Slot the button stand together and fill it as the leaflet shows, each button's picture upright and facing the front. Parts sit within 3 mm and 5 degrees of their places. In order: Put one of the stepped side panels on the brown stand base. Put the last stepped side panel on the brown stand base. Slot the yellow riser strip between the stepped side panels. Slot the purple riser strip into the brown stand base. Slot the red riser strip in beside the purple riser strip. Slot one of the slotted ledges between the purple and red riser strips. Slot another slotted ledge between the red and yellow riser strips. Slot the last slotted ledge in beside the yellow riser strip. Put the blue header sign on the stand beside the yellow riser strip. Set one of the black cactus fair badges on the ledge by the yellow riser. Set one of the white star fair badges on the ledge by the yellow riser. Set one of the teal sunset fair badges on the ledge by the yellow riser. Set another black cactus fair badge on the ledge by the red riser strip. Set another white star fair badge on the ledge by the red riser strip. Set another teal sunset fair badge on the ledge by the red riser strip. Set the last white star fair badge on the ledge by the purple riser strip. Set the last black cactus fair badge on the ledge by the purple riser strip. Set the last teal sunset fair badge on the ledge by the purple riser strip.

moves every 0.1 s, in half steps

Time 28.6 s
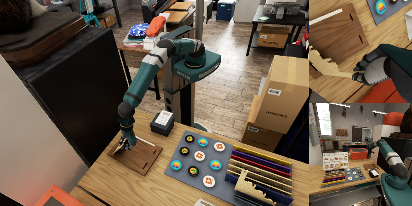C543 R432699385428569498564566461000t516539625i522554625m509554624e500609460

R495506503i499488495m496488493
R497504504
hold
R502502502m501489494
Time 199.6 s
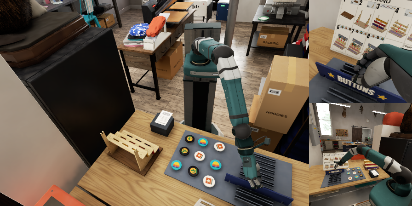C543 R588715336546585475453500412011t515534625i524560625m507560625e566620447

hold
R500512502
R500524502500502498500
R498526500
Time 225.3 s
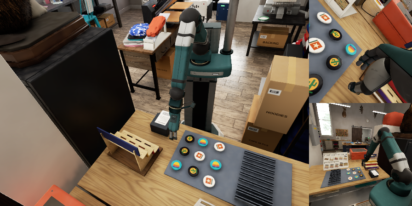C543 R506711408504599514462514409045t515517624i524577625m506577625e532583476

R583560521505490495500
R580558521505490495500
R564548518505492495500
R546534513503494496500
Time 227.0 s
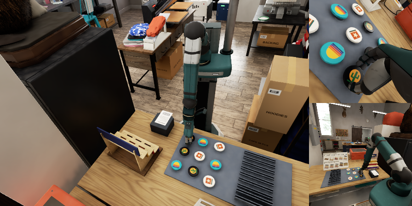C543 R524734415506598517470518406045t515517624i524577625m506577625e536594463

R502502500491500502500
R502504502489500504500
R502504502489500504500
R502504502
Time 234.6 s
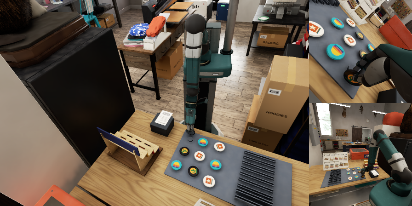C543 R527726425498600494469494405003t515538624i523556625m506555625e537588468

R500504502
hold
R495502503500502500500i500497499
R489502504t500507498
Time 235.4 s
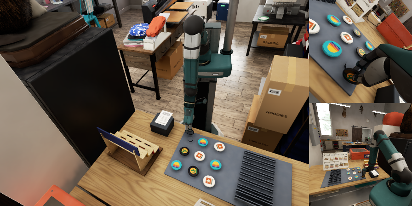C543 R524727426498600494466493406003t515538624i524556625m506555625e535589468

R498496502
R498490502
R498490500
hold
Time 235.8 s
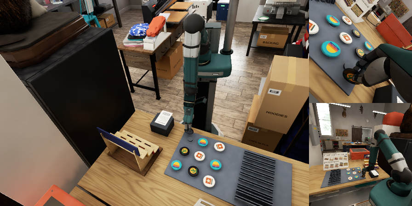C543 R524725426498600494466493406003t515538624i524556625m506555625e536587469

R500498500
hold
R498498500
R483476495500504502500m500497499
R459448490499506504500
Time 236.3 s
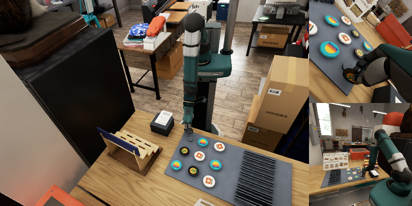C543 R523723426497600494465493406003t515538624i524556625m507555625e536586471

R439436489499508506500t500506498
R426438484497510506500
R418444481497510508500
R414448480499510508500
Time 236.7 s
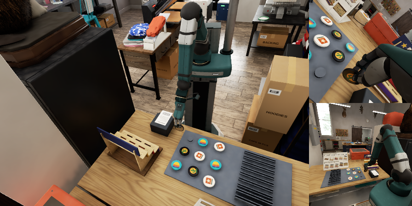C543 R508710422492599492459490409003t515538624i524556625m507555625e534578482

R412456482499508508500
R408464483498508510500
R404472480498508510500t501506498i499498499
R402478480498508510500
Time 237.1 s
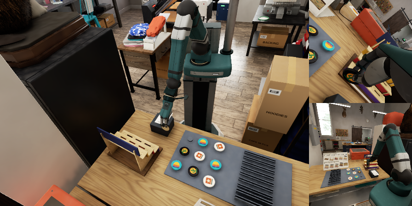C543 R488701418486599492454486412003t515538624i524556625m507555625e529577486

R400482480500506510500
R402482482500506510500
R402482480498506512500
R402482480498504512500
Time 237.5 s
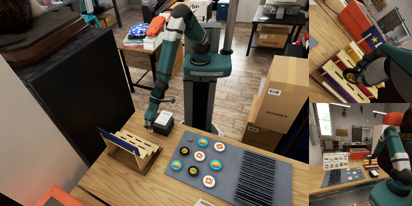C543 R466697413478597492451482414003t515538624i524556625m507555625e522581485

R402482480500504510500
R402482480500504510500
R404484480500502512500
R404484480500502512500
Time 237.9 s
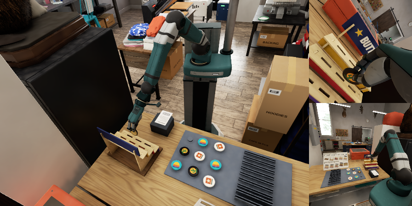C543 R444693408470595494451479416003t515538624i524556625m507555625e515587483

R404482480500502510500
R404482478500502510500
R426496484500502510500
R455514490
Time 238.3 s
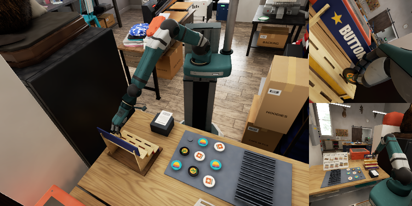C543 R425691404464593495451476416003t515538624i524556625m507555625e507595481

R480520496499500504500
R494518499
R498510500
hold
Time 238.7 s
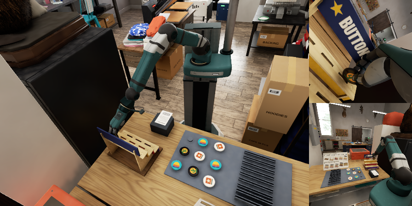C543 R422694403462592495451475416003t515538624i524556625m507555625e505598480

hold
R504500499504496503500
R507500497507494505500
hold
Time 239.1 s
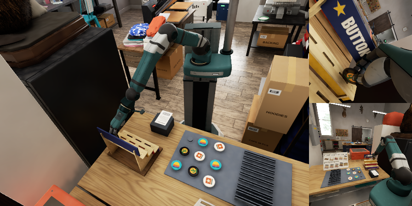C543 R422694403460592496454476414003t515538624i524556625m507555625e505598479

R502502500502498500500
R502504502
R502504502
R500506500
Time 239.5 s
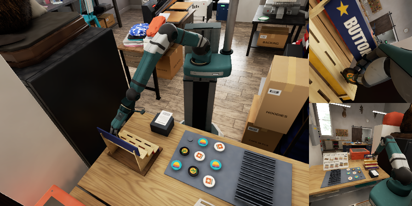C543 R423695403460592496455477414003t515538624i524556625m507555625e505598479

hold
R500504500
hold
hold
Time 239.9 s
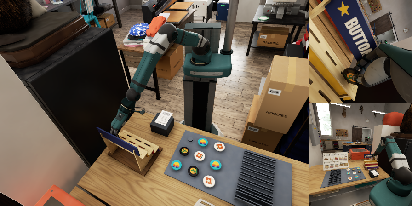C543 R423695403460592496455477414003t515538624i524556625m507555625e505599479

hold
hold
R496500499496504497500
R492496499495506493500
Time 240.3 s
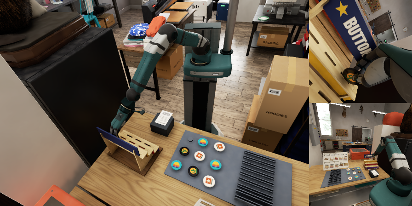C543 R422695403461592496453476415003t515538624i524556625m507555625e505599479

hold
R498500500
R502504500t499505498
R502504502
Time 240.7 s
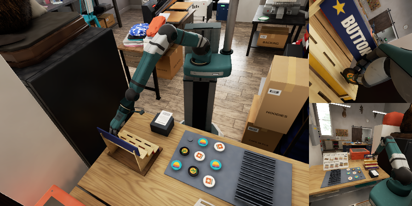C543 R422695403463593496452477416003t515538624i523556625m507555625e504599479

R502504502
R500506500
hold
R498504498500500500500
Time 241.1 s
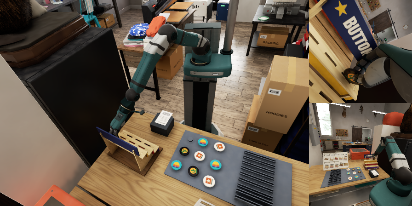C543 R422696403463593496452476416003t514538624i523556625m507555625e504599479

hold
hold
R500502500
R500504500498502498500t501505499i500498500
R498506502497506493500t501504500
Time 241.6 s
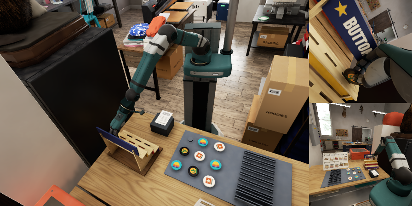C543 R422696403463593495451476416003t514538624i523556625m507555625e504599479

R496504501495508493500m499498499
R498502502497504495500t501504499i500499499
R500500500498502500500
R500500500491502504500t501503499
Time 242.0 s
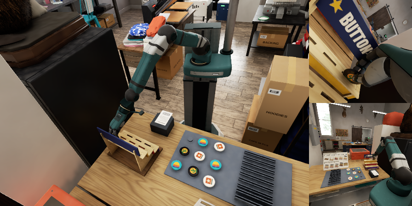C543 R422697403466594494447476419003t514537624i524556625m506556626e504600479

R498502500486502510500i500499500
R498502500490502508500
R498504498493500507500
R500506498490500510500
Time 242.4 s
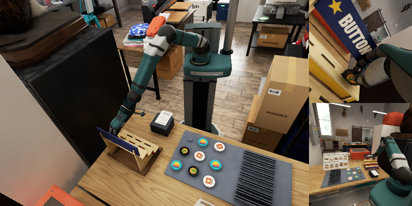C543 R421697403460591488448466421004t514537624i524556625m506556626e504600479

R502508498488500512500
hold
hold
R498502502498502498500
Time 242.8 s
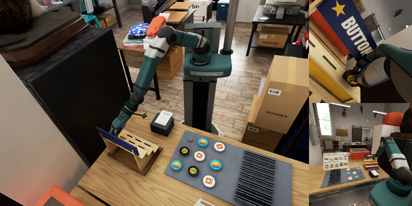C543 R421698402456588483450460423004t514537624i524556625m506556626e503601479

R496500501495504495500t502504499m500496498
R496500501495506493500
R496500501496506491500
R496500501495506493500
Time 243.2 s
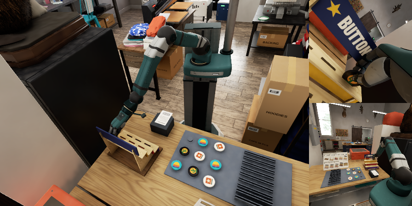C543 R421698403459589481445460427004t515537624i524556625m506557626e503601479

R496500499495506493500i499499499
R498500500497504495500
hold
hold
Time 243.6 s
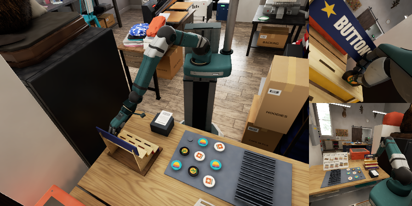C543 R421697402462590480442460429004t515537624i523555625m506557626e503601479

R498500502496504497500
R496500501493506493500
R496500501494506491500
R496500501496506491500
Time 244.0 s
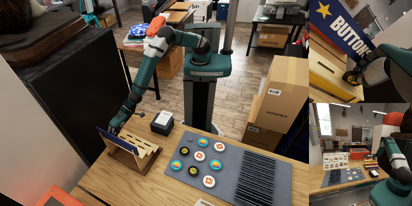C543 R421697403465591478438460433004t515537624i523555624m506557626e503601479

R498500502497504495500
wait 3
Rt501502499m500498499
Rt500500499m500499500
Rt500498500i500502500m500502500
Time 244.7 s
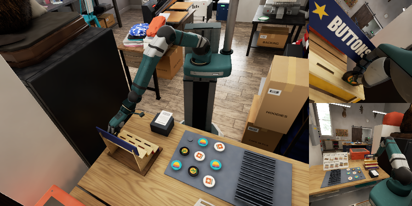C543 R420697403467592477436460434005t514536624i523555624m507557626e503601479

Rt500497500i500504500m500503500
hold
Ri500501500m500502500
Ri500501500
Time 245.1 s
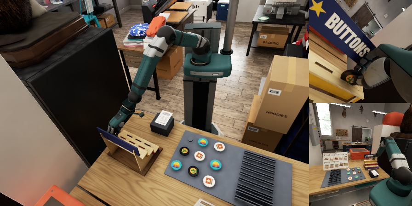C543 R420697403467592477436460434011t514533624i523559624m507560626e503601479

Ri501501501
Rt501500500m500500499
hold
Ri500501500
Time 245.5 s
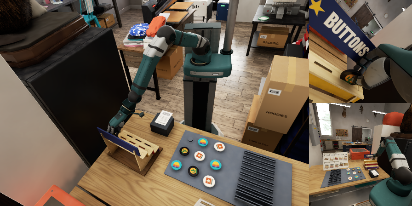C543 R420697403467592477436460434012t515533624i524560625m507560625e503601479

hold
R500500500503496505500
R502500498508490514500
R502500498511486520500
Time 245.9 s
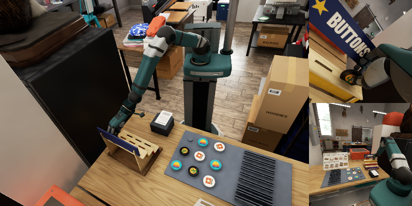C543 R420697403463590479440459431012t515533624i524561625m507561625e503601479

R502500498514486525500
R502500498514486525500
R504500499514486525500
R504500499514486525500
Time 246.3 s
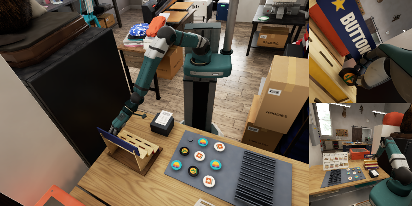C543 R420697403449584483456457421012t515533624i524561625m507561625e503601478

R502500498512488525500
R502500498512488525500
R502500500514488525500
R502500500511492518500
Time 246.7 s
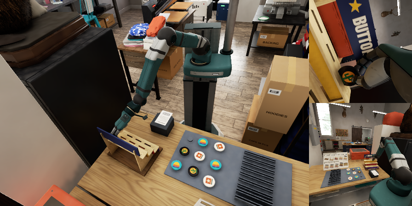C543 R420697403435575485472459413012t515533624i524561625m507561625e503602478

R500500498504496509500
hold
hold
R500496500
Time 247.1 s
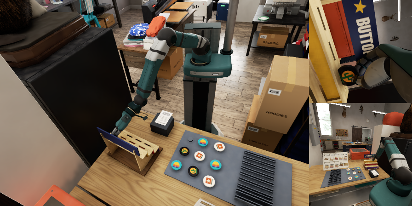C543 R420697402432572486476460412012t515533624i524561625m507561625e503602477

R500492502
R502484502
R502476502
R505472507
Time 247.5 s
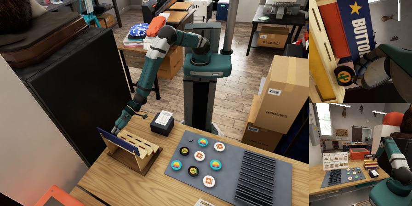C543 R420693403432572486475460412012t515533624i524561625m507561625e504600478

R509472516
R509476516
R506488509
R502498502500500498500
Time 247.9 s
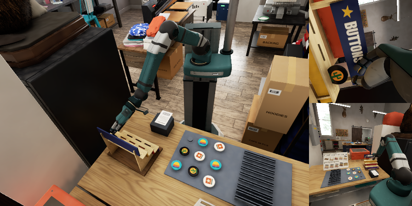C543 R422689405432572486475460412012t515533624i524561625m507561625e506596481

hold
hold
R496500499497504493500t500499500
R494502497492506486500
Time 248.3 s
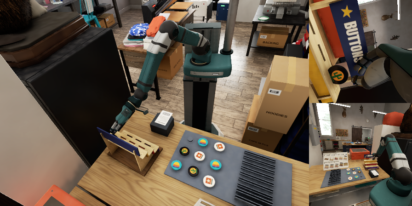C543 R422689405434574486473460413012t515533624i524561625m507561625e506596481

R495502495491508484500
R495502495489508482500
R495502495489508482500
R495502495491508484500
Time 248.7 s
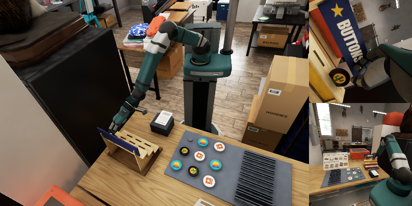C543 R421690404443581484462457418013t515533624i524561625m507561625e506596481

R495502495491508484500
R497502495491508484500
R495502495491510484500
R494504497491508484500
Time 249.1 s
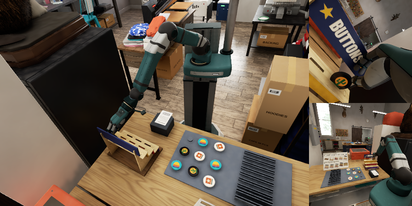C543 R420690403453586482451457424013t515533624i524561625m507561625e505597481

R498514498494506491500
R500522500
R500526500
R500526500
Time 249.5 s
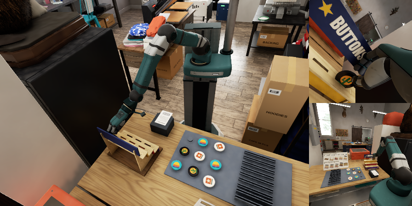C543 R420695403456588480448457426013t515533624i524561625m507561625e503600479

hold
R500504500
hold
hold
Rt500505500i500496500m500496500
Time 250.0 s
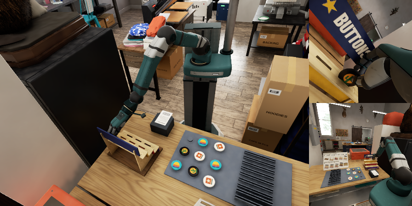C543 R420697403456587480448457426013t515533624i524561625m507561625e503601479

hold
Ri500495500m500495500
Rt500500501i500495500m500498500
Rt500499500i500495500m500501500
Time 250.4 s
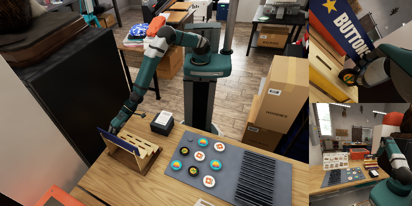C543 R420696403456587480448457426006t515535625i524556625m507557626e503601479

Ri500495500m500501500
R500502500t501506498i499499499m500497499
Rt501508498
hold
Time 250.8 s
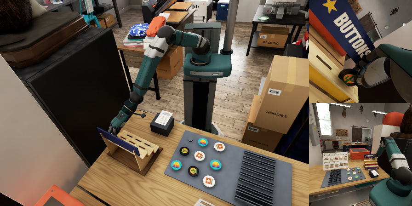C543 R420697403456587480448457426004t515536624i524554625m507557625e503601479

Ri500498499
Rt500505499
hold
hold
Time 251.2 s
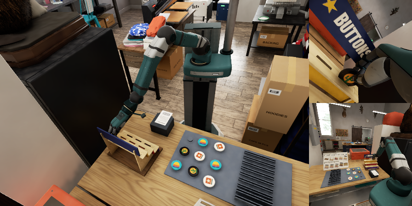C543 R420697403456587480448457426004t515537624i524555625m507557626e503601479

R500500500498502498500
R498500500497504493500
R498500502495506493500
R498500502493506493500
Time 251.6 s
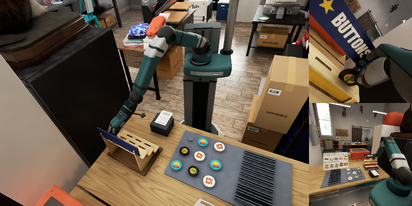C543 R420697403459589479444457429004t515537625i524554625m507557626e503601479

R498498502495506493500
R496498501495504493500
R498500500497504495500
hold
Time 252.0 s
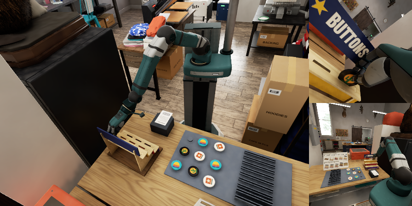C543 R420697403462590478440458432004t514537625i524554625m507557626e503601479

R500500500t502505498m499496498
hold
hold
R498500500498502498500
R498500500497504495500
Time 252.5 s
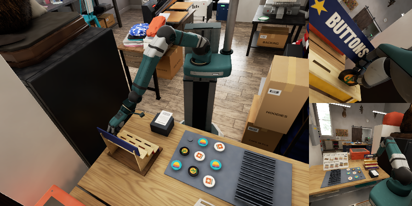C543 R420697403463590478439458433004t514536624i524554625m506557625e503601479

R498500502495504495500
R498500502497504495500
hold
hold
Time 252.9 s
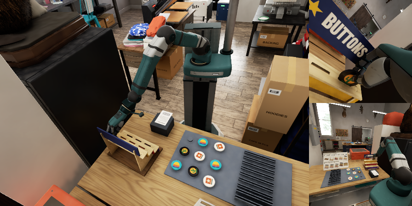C543 R419697403465591476436459435004t514536624i524554625m506557625e502601480

hold
Rt501503500i500499500m500498499
Rt500499500i500499500m500499500
Rt500498500i500502500m500502500
Rt500497500i500504500m500503500
hold
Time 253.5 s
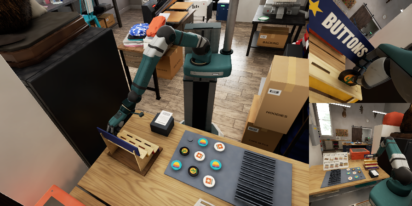C543 R419697403465591476436459435009t514534624i524556625m506559626e502601480

hold
Rt501500500i500503500
hold
hold
hold
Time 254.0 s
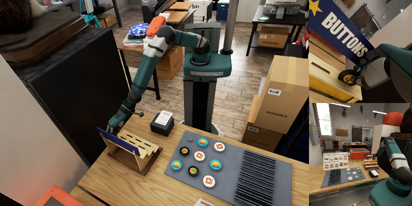C543 R419697403465591476436459435012t515533624i524560625m506560626e502601480

R500494502
R502486502
R502480502
R502474502
